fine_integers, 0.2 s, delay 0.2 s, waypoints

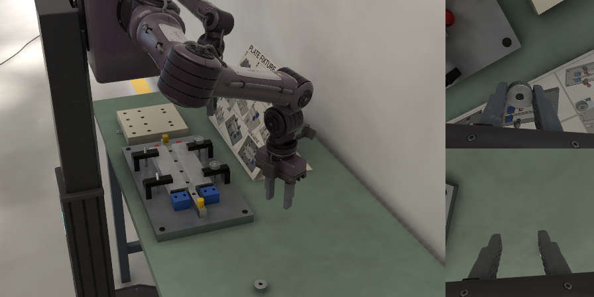R 302 -409 167, 0 0 -100, 44 -90 0, 42. L 333 167 121, 1 0 -100, 56 83 0, 29. Base. Camera -199 -1433 963, 29 81 -50, 94 -33 0
30225,-40917,16684,-30595,-7029,-26,4233,33273,16681,12100,9266,29932,5,2896,0,0,0

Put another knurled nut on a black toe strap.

30262,-40991,16631,-30618,-7029,62,4233,30859,7570,13096,6756,30680,26,0,-42,-22,0
